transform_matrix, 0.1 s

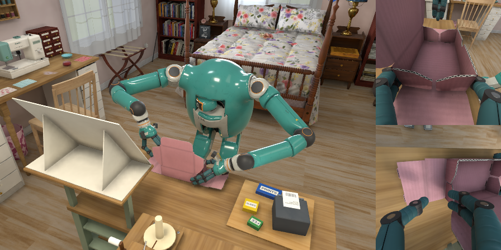R 480 -153 76, 10 40 -91, -2 92 40, 35, tips 0 -27 145, 12 25 146, -12 25 146. L 470 72 35, 0 -86 -51, -100 -1 2, 115, tips 0 60 147, 12 -73 145, -12 -72 145. Base. Camera 1393 394 884, -79 -33 -52, -39 92 1
right matrix: -0.995 -0.018 0.103 0.480 0.025 0.917 0.398 -0.153 -0.101 0.399 -0.912 0.076; gripper: 0.035; thumb: 0.000 -0.027 0.145; index: 0.012 0.025 0.146; middle: -0.012 0.025 0.146
left matrix: 0.018 -1.000 -0.002 0.470 -0.512 -0.008 -0.859 0.072 0.859 0.016 -0.512 0.035; gripper: 0.115; thumb: 0.000 0.060 0.147; index: 0.012 -0.073 0.145; middle: -0.012 -0.072 0.145
base: 0.000 0.000 0.000

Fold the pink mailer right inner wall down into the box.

right matrix: -0.999 0.000 0.043 0.475 0.022 0.855 0.517 -0.189 -0.037 0.518 -0.855 0.066; gripper: 0.034; index: 0.012 0.026 0.146
left matrix: 0.019 -1.000 -0.003 0.469 -0.515 -0.007 -0.857 0.071 0.857 0.018 -0.515 0.035; gripper: 0.100; thumb: 0.000 0.036 0.148; index: 0.012 -0.062 0.148; middle: -0.012 -0.051 0.150
